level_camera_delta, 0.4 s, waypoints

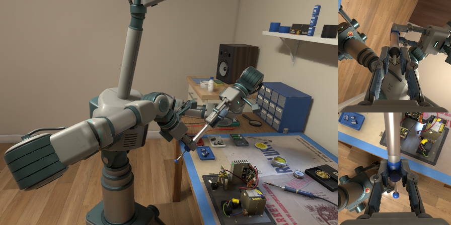R 85 401 684, 55 77 33, 52 0 -86, 20. L 163 333 730, -66 64 -39, -46 -76 -46, 19. Base. Camera 1394, 1 38 92, 100 -3 0

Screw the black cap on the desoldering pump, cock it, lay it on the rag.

R500501499500500500480 L500501500448550469497 B500499500
